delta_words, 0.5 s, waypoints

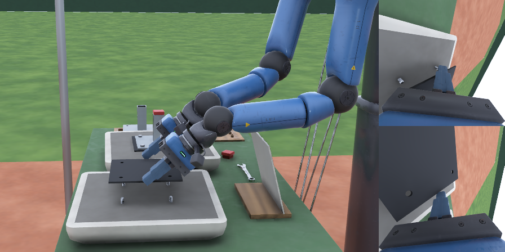R -115 444 1406, -76 65 -5, -64 -76 -6, 0. L -96 441 1197, -76 64 -8, -64 -77 -6, 0. Base. Camera 587, 0 25 97, 100 -1 0

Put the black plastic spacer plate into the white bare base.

R right 2 down 40 near 8 tipnear 1 ccw 1 open 1 L right 2 down 41 away 1 tipaway 0 B500500500
